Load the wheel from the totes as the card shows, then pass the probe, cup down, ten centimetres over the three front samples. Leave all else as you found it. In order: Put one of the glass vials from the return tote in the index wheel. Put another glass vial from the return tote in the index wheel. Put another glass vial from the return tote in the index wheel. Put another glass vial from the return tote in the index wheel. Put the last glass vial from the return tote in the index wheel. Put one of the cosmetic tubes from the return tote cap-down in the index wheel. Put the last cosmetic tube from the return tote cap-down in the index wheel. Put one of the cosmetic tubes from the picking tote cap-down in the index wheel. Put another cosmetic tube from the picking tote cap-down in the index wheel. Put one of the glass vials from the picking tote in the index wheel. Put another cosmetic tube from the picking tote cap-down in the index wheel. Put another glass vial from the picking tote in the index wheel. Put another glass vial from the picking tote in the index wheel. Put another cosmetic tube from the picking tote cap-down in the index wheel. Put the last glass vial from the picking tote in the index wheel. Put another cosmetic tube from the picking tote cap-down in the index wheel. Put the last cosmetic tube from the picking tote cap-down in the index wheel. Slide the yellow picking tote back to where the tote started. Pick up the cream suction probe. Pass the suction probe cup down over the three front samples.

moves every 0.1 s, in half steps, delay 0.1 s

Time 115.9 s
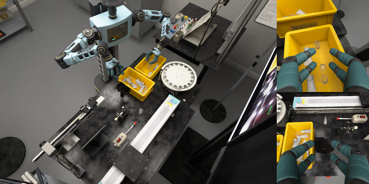C558 R478759448545582465439500421036t519474631i519526631m481526631r481474631e383745466 L538804522445571455437500578029t519523631i519477631m481477631r481522631e572763623

L499546502e498510495
L499546502
L501540503
L499526502500500500500
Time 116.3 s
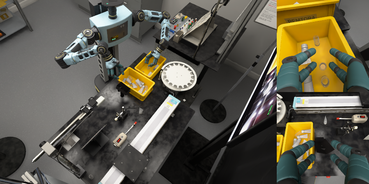C558 R478759448545582465439500421036t519474631i519526631m481526631r481474631e383745466 L538813522445571455437500578029t519523631i519477631m481477631r481522631e571766622

hold
hold
Lt500494500i500506500m500506500r500495500
hold
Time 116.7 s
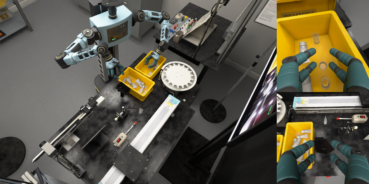C558 R478759448545582465439500421036t519474631i519526631m481526631r481474631e383745466 L538816522445570455437500578029t519523631i519477631m481477631r481522631e571766622

Lt500494500i500506500m500506500r500495500
Lt500494500i500506500m500506500r500495500
L499500502t500494500i500506500m500506500r500495500
Lt500494500i500506500m500506500r500495500
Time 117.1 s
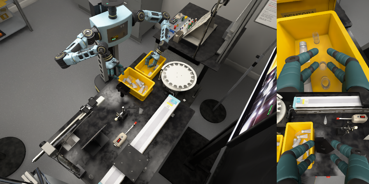C558 R478759448545582465439500421036t519474631i519526631m481526631r481474631e383745466 L538816522445571455437500578016t519516632i519483631m481484631r481517631e571766622

Lt500494500i500506500m500501500r500499500
Lt500494499i500506499m500500499r500500499
Lt500494500i500506500
Lt500496500i500506500
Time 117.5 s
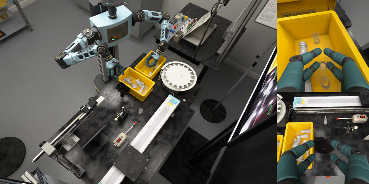C558 R478759448545582465439500421036t519474631i519526631m481526631r481474631e383745466 L538816522445571455437500578002t519508631i519490631m481485632r481516632e571766622

Lt500498499i500504498m500507498r500494498
Lt500498498i500504497m500508498r500493498
hold
hold
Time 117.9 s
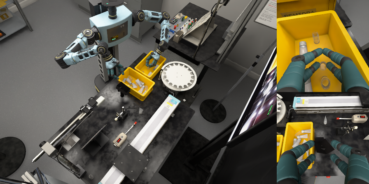C558 R478759448545582465439500421036t519474631i519526631m481526631r481474631e383745466 L538816522445571455437500578000t519506631i519493631m481486631r481516631e571766622

hold
L499474502
L499448502
L499416502
L498398499
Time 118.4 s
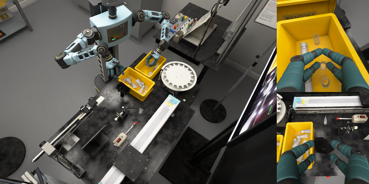C558 R478759448545582465439500421036t519474631i519526631m481526631r481474631e383745466 L538811522445571455437500578000t519506631i519493630m481486631r481516631e572764623

L505388494500496500500
L513390482503490499500
L530400459505476498500
L547414434509464496500
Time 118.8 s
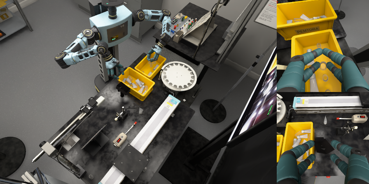C558 R478759448545582465439500421036t519474631i519526631m481526631r481474631e383745466 L540794521447571454435500576000t519506631i519493630m481486631r481516631e573760622

L566426410510450494500
L575434395511440492500
L583442385508432493500
L587448380505428494500
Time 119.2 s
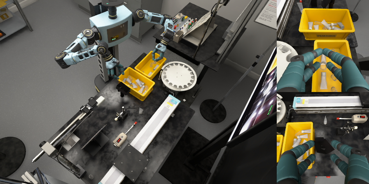C558 R478759448545582465439500421036t519474631i519526631m481526631r481474631e383745466 L552779504465577446415498553000t519506631i519493630m481486631r481516631e577763603

L591458378501424494500
L591466378499424493500e495480390
L590476375494424495500e488480395
L590484375489424495500e480478394
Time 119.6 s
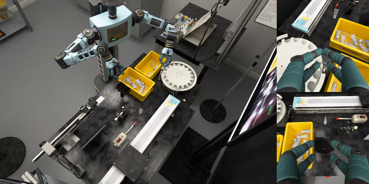C558 R478759448545582465439500421036t519474631i519526631m481526631r481474631e383745466 L569772482492579439401499512000t519506631i519493630m481486631r481516631e576761583

L588496379485426495500
L583508387483432494500
L567528411485444495500
L548546435487458494500
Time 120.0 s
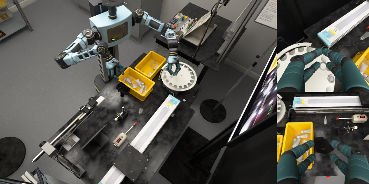C558 R478759447545582465439500421036t519474631i519526631m481526631r481474631e383745466 L585772461520574436405500470000t519506631i519493630m481486631r481516631e571759566

L528558462491474496500
L515560483
L506546496
hold
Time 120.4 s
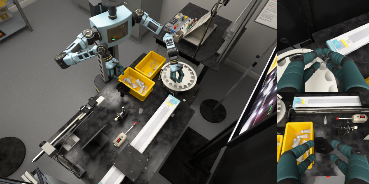C558 R478759447545582465439500421036t519474631i519526631m481526631r481474631e383745466 L590780454530571437410500456000t519506631i519493630m481486631r481516631e568761563

hold
hold
hold
L501508503498500499500
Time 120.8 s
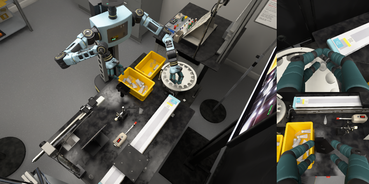C558 R478759447545582465439500421036t519474631i519526631m481526631r481474631e383745466 L590783454531571437410500456000t519506631i519493630m481486631r481516631e568763563

L504518502496500498500
L504528502
L501532503
L499532502e498508504
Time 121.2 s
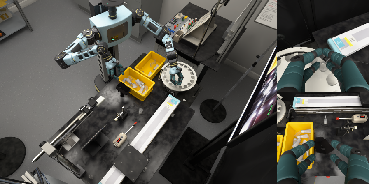C558 R478759447545582465439500421036t519474631i519526631m481526631r481474631e383745466 L591787454532570436410500456000t519506631i519493630m481486631r481516631e568764564

L498528504
L501518503
Lm500506498
Lt500502500i500499500m500503499r500497499
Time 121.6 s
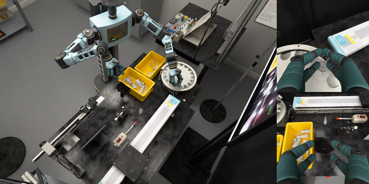C558 R478759447545582465439500421036t519474631i519526631m481526631r481474631e383745466 L591791454532570436410500456000t519506631i519493630m481486631r481516631e568766565

L498500504t500509500i500493500m500497499r500501499
Lt500513500i500488500m500494499r500504500
Lt500512501i500489501m500494500
Lm500495500r500504500
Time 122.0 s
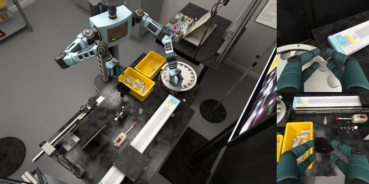C558 R478759447545582465439500421036t519474631i519526631m481526631r481474631e383745466 L591791454532570436410500456014t519515631i519485630m481483631r481518631e568766565

Lt500503500r500502500
L499498502m500499500
L499494502i500499500
L499472502
L497448505
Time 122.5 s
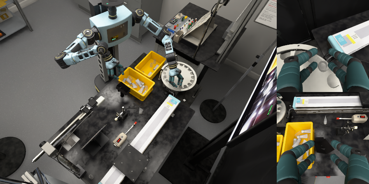C558 R478759447545582465439500421036t519474631i519526631m481526631r481474631e383745466 L591791454532570436410500456023t519520631i519480631m481480631r481520631e568766565

L492430521504506500500
L483428538510512498500
L470448572520522496500
L455470603527532496500t500503500i500497500m500498500r500502500e534482562
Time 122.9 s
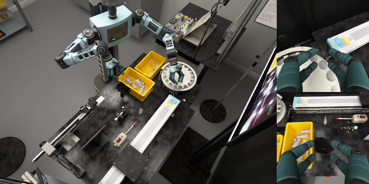C558 R478759447545582465439500421036t519474631i519526631m481526631r481474631e383745466 L589780458529572437409502460024t519520631i519480631m481480631r481520631e571762568

L444494629534542495500e536488583
L437508643537548494500t500502500e533492595
L433520650538552497500e526492596
L433530652537554498500
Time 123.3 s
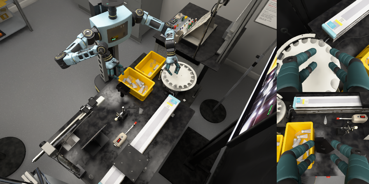C558 R478759448545582465439500421036t519474631i519526631m481526631r481474631e383745466 L579779480519581445402512484029t519523631i519477631m481478631r481522631e577760584

L433540650536556500500
L434546648534556504500
L435554647533556505500
L436560645530556506500
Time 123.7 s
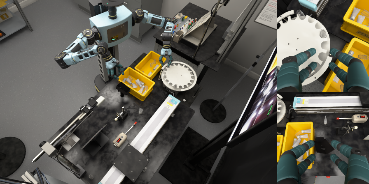C558 R478759448545582465439500421036t519474631i519526631m481526631r481474631e383745466 L568785502506590456402513514030t519523631i519477631m481478631r481522631e578759598

L437566638526554506500
L442566630522552509500
L451556607521542508500
L463542582516532508500
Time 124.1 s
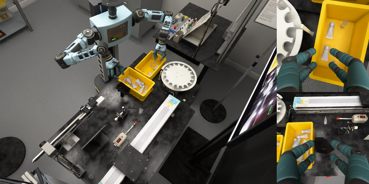C558 R478759448545582465439500421036t519474631i519526631m481526631r481474631e383745466 L557796526492595470412507546030t519523631i519477631m481478631r481522631e576756617

L478526547
L489512521
L496504507502504501500
hold
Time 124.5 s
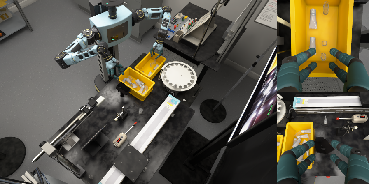C558 R478759448545582465439500421036t519474631i519526631m481526631r481474631e383745466 L552801537485596478419500558030t519523631i519477631m481478631r481522631e574753624

hold
hold
L499516502
L497534501
